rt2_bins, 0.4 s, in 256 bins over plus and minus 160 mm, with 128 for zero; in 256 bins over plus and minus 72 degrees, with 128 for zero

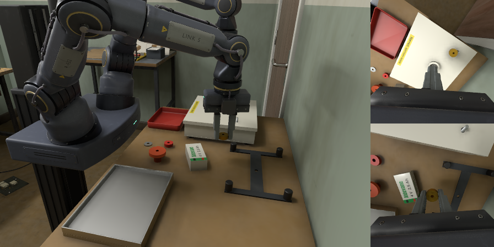R 537 -172 934, 0 1 -100, 97 26 0, 25. L 507 78 1025, 0 1 -100, 90 43 0, 0. Base. Camera 572 -795 1254, -20 88 -43, 97 22 1

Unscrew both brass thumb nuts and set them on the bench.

0 128 127 128 128 128 128 255 132 132 123 128 128 115 162 128 128 128
